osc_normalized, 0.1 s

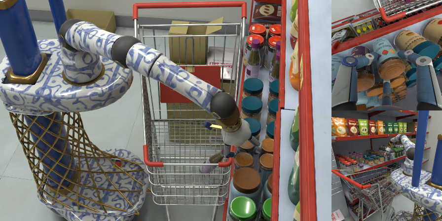R 676 -274 451, 29 23 -93, 67 65 36, 52, tips 0 -31 146, 31 18 146, -31 18 146. Base. Camera 669 -1261 1593, -17 69 -70, 98 19 -5

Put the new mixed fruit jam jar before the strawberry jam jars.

[0.000, 0.000, 0.000, 0.000, 0.000, 0.000, 0.25, 0.000, -0.006, 0.001, 0.006, 0.005, -0.001, -0.007, 0.005, -0.001, 0.000, 0.000, 0.000]
